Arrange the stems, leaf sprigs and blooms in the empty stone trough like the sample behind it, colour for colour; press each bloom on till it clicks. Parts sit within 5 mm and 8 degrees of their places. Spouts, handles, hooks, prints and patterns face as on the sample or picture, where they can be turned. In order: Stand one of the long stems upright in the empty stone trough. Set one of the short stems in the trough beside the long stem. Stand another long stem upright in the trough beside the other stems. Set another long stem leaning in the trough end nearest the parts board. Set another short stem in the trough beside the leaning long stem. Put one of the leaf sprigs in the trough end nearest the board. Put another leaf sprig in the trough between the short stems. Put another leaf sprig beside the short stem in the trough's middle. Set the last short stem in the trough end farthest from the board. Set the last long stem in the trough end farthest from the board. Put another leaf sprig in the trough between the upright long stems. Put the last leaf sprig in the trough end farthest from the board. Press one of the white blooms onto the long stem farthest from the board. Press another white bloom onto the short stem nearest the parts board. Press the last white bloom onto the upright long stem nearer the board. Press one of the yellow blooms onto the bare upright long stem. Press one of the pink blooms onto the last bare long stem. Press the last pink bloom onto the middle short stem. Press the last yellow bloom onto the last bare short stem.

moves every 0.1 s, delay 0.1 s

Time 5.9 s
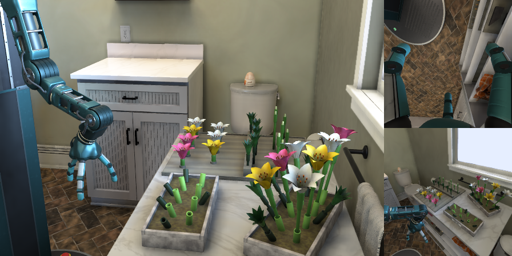C519 R417645550500600500584500446148t500416653i573542653m427542653e381561573

hold
R500500499500499500500t500506500i495497500m505497500
R500499498499498500500t500512500i490494500m510494500
R500498496498495499500t500511500i490494500m510494500
R500496494497491499500t500507500i499499500m501499500
R500495491496488498500t500511502i483490502m517490502
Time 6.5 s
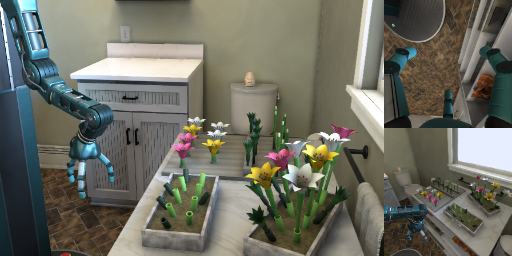C519 R417644548501600497588498453128t500429653i563536653m437536653e380561574

R500493488495485498500t500495500i498499500m502499500
R500491486494484498500t500498499i500500499m500500499
R500489486494483498500t500503500i494497500m506497500
R499487486495482498500t500528500i466480496m534480496
R499485486495482497500t500502499i501500499m499500499
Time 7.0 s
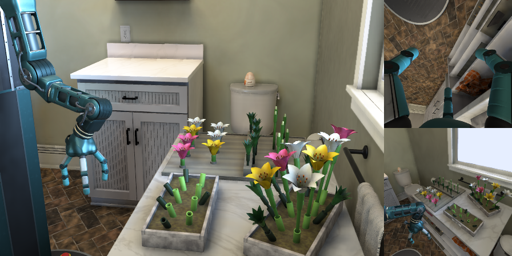C519 R417638541507599489598491482095t500439654i546527654m454527654e376562577

R499483486495483497500t500491498i514508498m486508498
R499480486494483498500i521512499m479512499
R498477486495483499500
R498474487495483499500t500499500
R499471487495482499500
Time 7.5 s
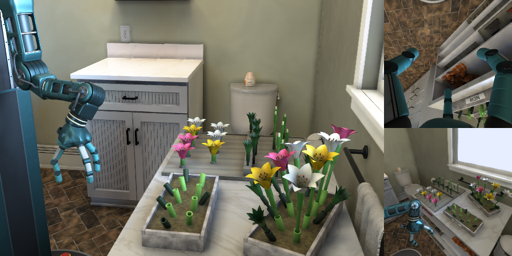C519 R417627533516598484598487515122t500431652i560534652m440534652e370563580

R500469487495482500500
R500467487495482501500
R500465487496483501500
R500464488496483501500
R501465488495483501500
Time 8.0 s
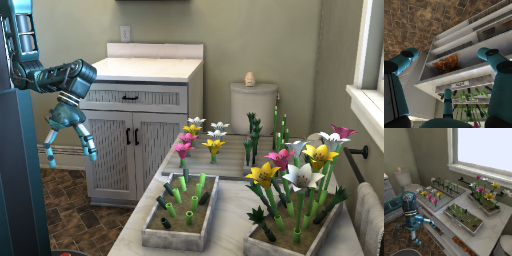C519 R417609526521596483588490547122t500431652i560535652m440535652e367563582

R501468489495483501500
R501471490495485501500
R501476492496488502500
R502481494497490501500
R501487495498493500500
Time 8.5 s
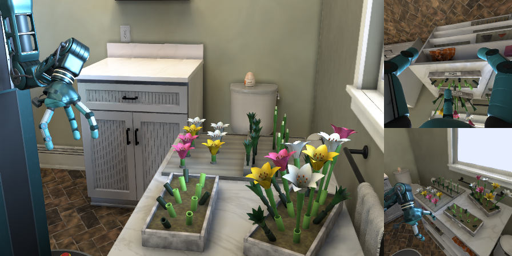C519 R417594521523595481573496568122t500431652i560535652m440535652e368563581

R501492497498496500500
R501496499499498500500
hold
hold
hold
B500500503
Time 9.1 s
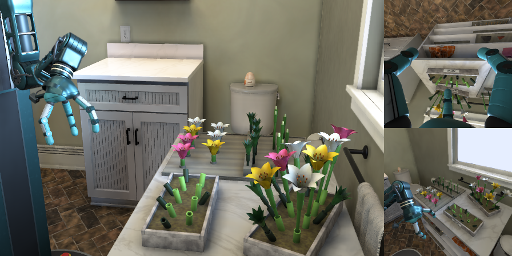C519 R418592521524595480570497571122t500431652i560535652m440535652e368563581

B500500510
B500500520
B500500531
B500500541
B500500550
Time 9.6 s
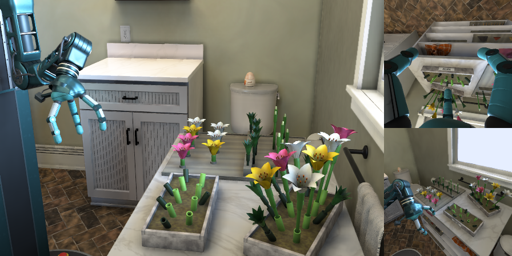C519 R424592527526595483564497577122t500431652i560535652m440535652e369563583

B500500557
B500500563
B500500569
R501500501500499500500 B500500575
B500500578
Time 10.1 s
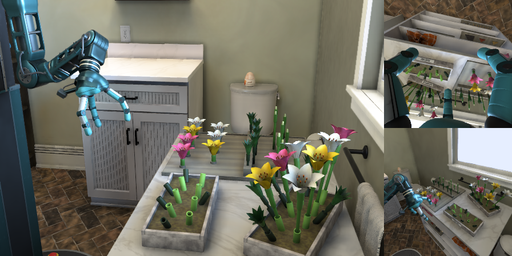C519 R438592547529595489543497590122t500431652i560535652m440535652e371563588

B500500580
B500500581
B500500582
B500500580
B500500577
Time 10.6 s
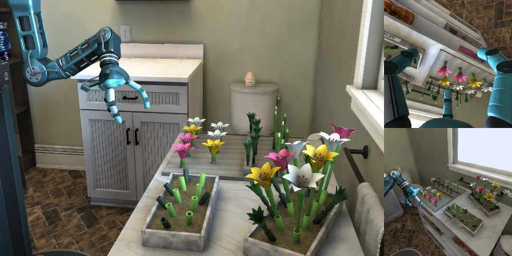C519 R448592577531595499514497599122t500431652i560535652m440535652e372563596

B500500572
B500500566
B500500561
B500500553
R500500499 B500500545
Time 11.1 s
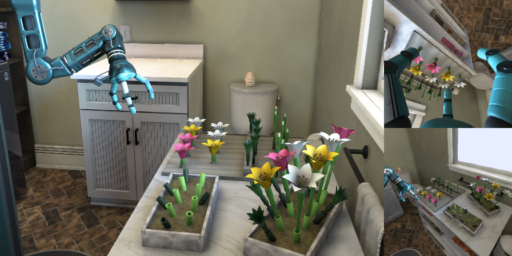C519 R449592601530595506490497599122t500431652i560535652m440535652e371563602

B500500535
B500500526
R500500499 B500500515
R500500499500501500500 B501500506
B508500501
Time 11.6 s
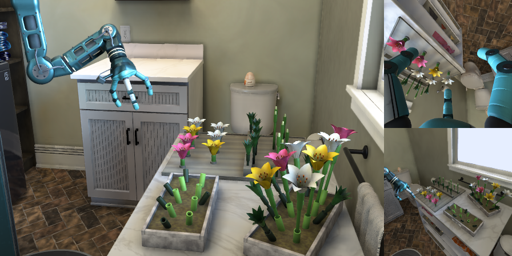C519 R448592610530595508482497598122t500431652i560535652m440535652e370563604

B520500499
B533500499
B544500500
R505502502 B554500501
B560500501
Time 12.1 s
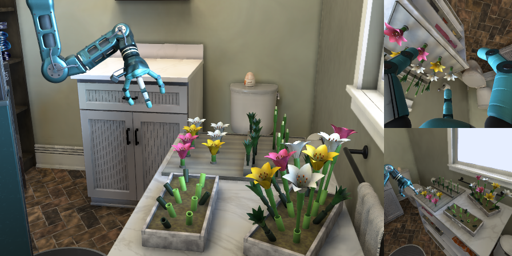C519 R465592616530595508482497598122t500431652i560535652m440535652e388563611

B563500501
B563500501
B561500501
B555500500
B546500500
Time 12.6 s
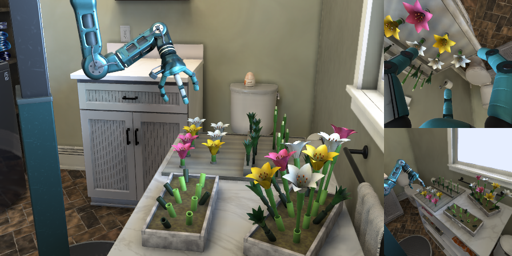C519 R496592629529595508482497598122t500431652i560535652m440535652e418563623

B535500500
B524500501
B510500500
B502500493
B499500480
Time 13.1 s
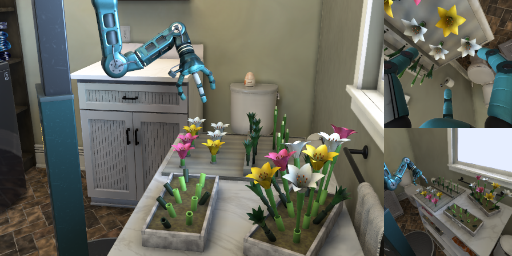C519 R507592633529595508482497598122t500431652i560535652m440535652e428563627

B499500464
R502500499 B500500450
B500500439
B500500431
B500500427
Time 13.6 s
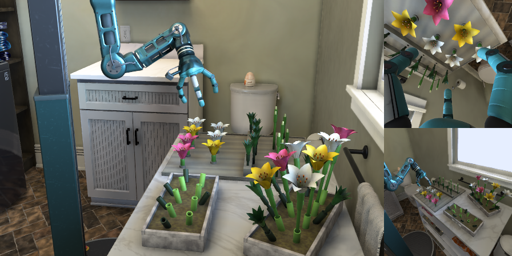C519 R507592613531595502501497600122t500431652i560535652m440535652e429563623

R498500499 B500500427
B500500430
B500500436
B500500446
B500500459
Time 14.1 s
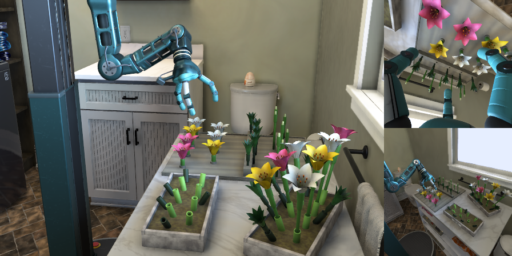C519 R503592588530595495526497597122t500431652i560535652m440535652e430563617

B500500473
R500499501 B500500488
R500499502
hold
hold
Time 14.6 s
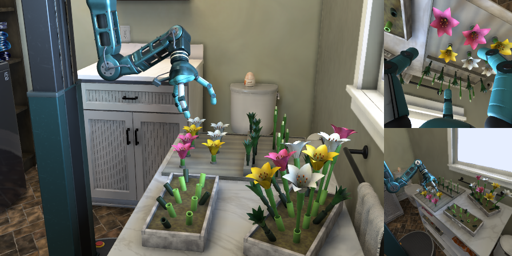C519 R501592584530595493531497595122t500431652i560535652m440535652e430563615

hold
hold
R504500500500498500500t500505500i498499500m502499500
R509500500500496501500t500510500i493496500m507496500
R517501500499493502500t500513500i489494500m511494500
R524502500499490503500t500508500i489494500m511494500
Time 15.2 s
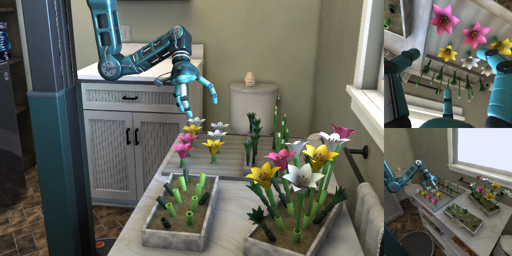C519 R504592584529595494527498596110t500438652i556532652m444532652e433562615

R532502500498486504500t500504500i489494500m511494500
R538503499498483504500t500503500i489494500m511494500
R540503499498482504500t500505500i489494500m511494500
R540502500498482504500t500507500i490494500m510494500
R539502500498482504500t500509500i490494500m510494500
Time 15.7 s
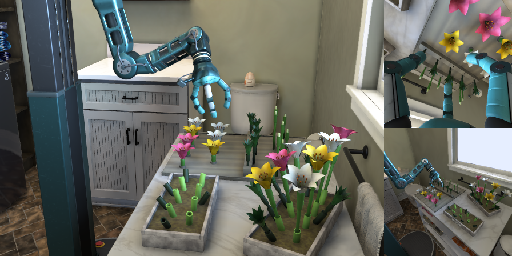C519 R522593584523597499498502600078t500447652i539522652m461522652e449559612

R539502500498482504500t500512500i490494500m510494500
R539502500498482504500t500512500i490494500m510494500
R540502500499482504500t500512500i490494500m510494500
R540503500499482504500t500512500i491495500m509495500
R539503499498482504500t500512500i496498500m504497500
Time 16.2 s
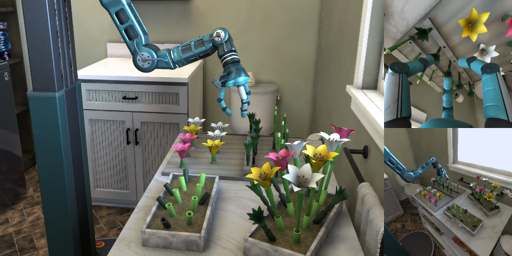C519 R543595584514599502465503594043t500465653i524514652m476514652e467551609

R537502500498483503500t500503500
R533501500498485503500t500512495i483490492m517490492
R526501500499488502500t500503500i498499500m502499500
R521501500499491501500t500507498i492496497m508496497
R514501500499494501500t500520490i478487485m522488485
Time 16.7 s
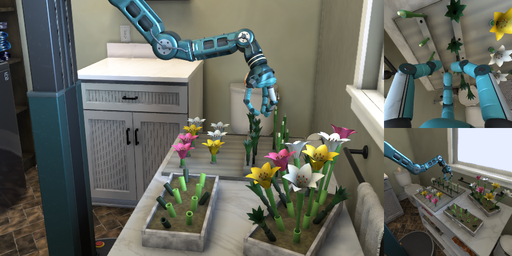C519 R560596584507600502440502580019t500478651i514508650m486508650e482541607

R509500500t500500501i502501501m498501501
R504500500500499500500t500492505i512507506m488507506
Rt500489506
hold
hold
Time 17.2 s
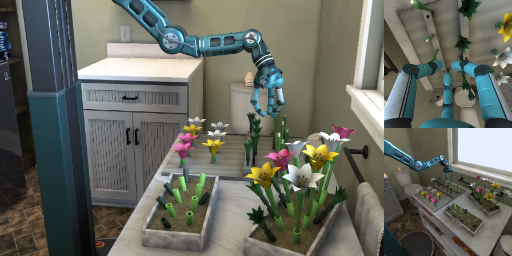C519 R564596584505600502437502578025t500478653i517510652m483510652e484538607

hold
hold
Re499504500
R500499500e500507500
Re500510500
Re500511500
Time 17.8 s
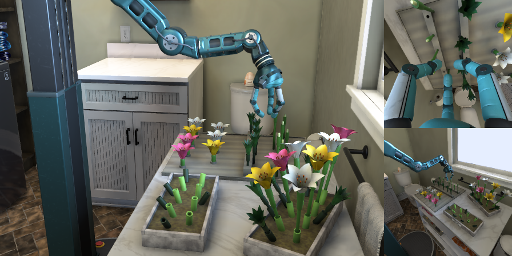C519 R564596584506600502437502578027t500478653i519511652m481511652e484541607

Re501513500
Re501514500
Re502515500
Re502516500
Re503517499
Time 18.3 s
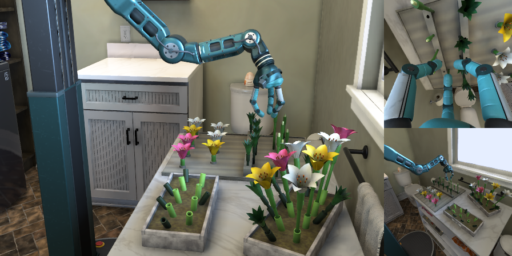C519 R564596584506600502437502578027t500478653i519511652m481511652e485549607

Re503517499
Re504517499
Re504517499
Re505516499
Re505515499
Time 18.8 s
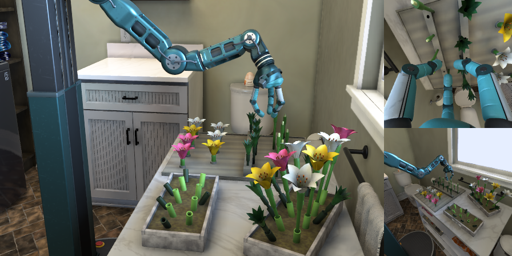C519 R564596584506600502437502578027t500478653i519511652m481511652e487558607

Re505515499
Re505515499
Re506514499
Re506513499
Re505512499
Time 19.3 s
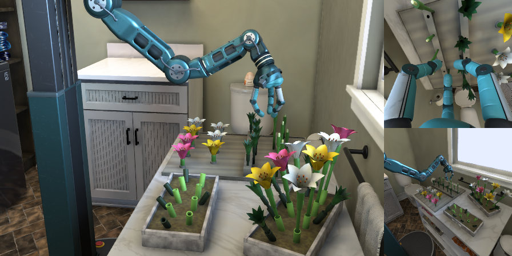C519 R564596584506600502437502578027t500478653i519511652m481511652e490566606

R500500500e504509499
Re503507499
R500501500e503506499
Re502505500
hold
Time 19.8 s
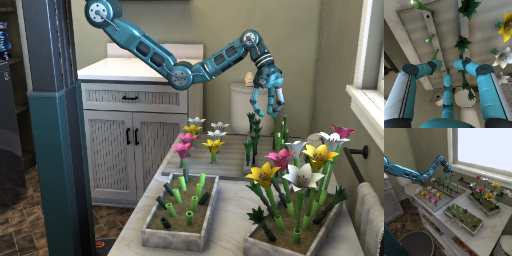C519 R564596584506600502437502578027t500478653i519511652m481511652e492570606

hold
hold
hold
R503501500500498500500
R507500500500497501500
R513500500499495501500
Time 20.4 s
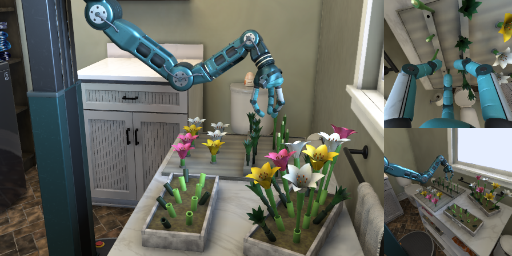C519 R565596584506600502436502576027t500478653i519511652m481511652e493569606

R517500500499492502500
R519500501499490502500
R519500500499490502500
R517501500499491502500
R515501500500493501500
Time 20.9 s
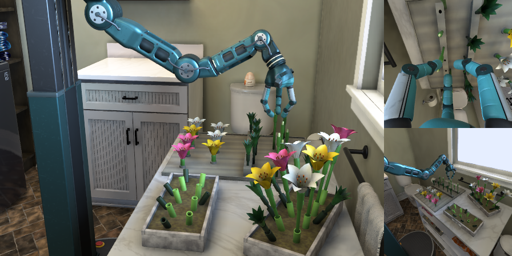C519 R574596584501600500425500566027t500478653i519511652m481511652e499559605

R510503500500496500500
R506503499500498500500
R502502500
R501501500
hold
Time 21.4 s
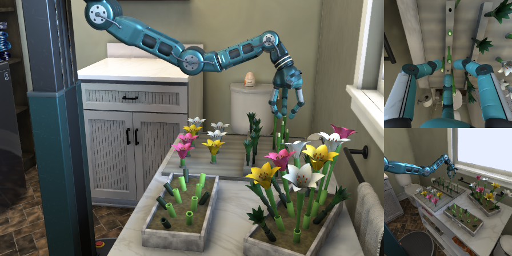C519 R578597584500600501421500561027t500478653i519511652m481511652e501556605

R500500500
R499500500
R498503500
R498507499
R498513499
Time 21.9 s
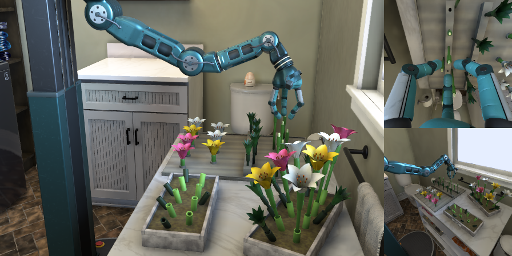C519 R577598584500600501421500561027t500478653i519511652m481511652e500557605

R498518499t500503500i498499500m502499500
R499520500499500500500t500506500i496498500m504498500
R500517500
R500512500t500503499i496498499m504498499
R500507500t500507497i491495496m509495496
